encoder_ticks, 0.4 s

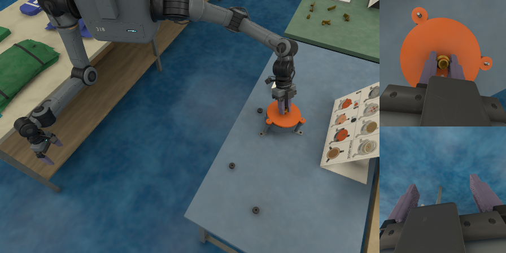R joints 9 -3 14 92 18 -97 53, 483 -325 30, 9 10 -99, -99 -9 -9, 94. L joints -49 37 65 92 -64 -23 67, 170 744 120, 38 25 -89, 55 -84 0, 23. Torso joints 545. Base. Camera 892 448 1041, -53 -12 -84, -15 99 -5
2153,2016,2210,3090,2248,946,2654,94,1486,2467,2792,3097,1316,1783,2805,23,545,0,0,2048

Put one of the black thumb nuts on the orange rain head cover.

2153,2016,2210,3090,2248,946,2655,94,1487,2466,2791,3097,1320,1780,2803,36,545,0,0,2048
